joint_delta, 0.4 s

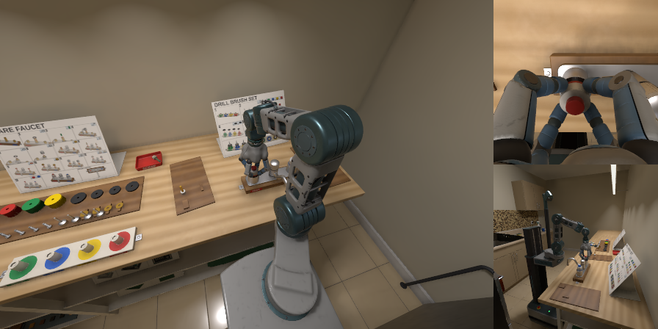R joints 26 -36 -4 125 0 59 143, 488 -27 112, 0 0 -100, -70 -72 0, 37, tips 0 -28 157, 27 0 157, 0 28 157, -29 0 157. Torso joints 572. Base. Head -16 47. Camera 17 141 683, 65 -19 -73, -28 -96 0

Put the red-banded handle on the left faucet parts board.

R498502485484500531499482t500525488i461500477m500465479r537500479 E501500
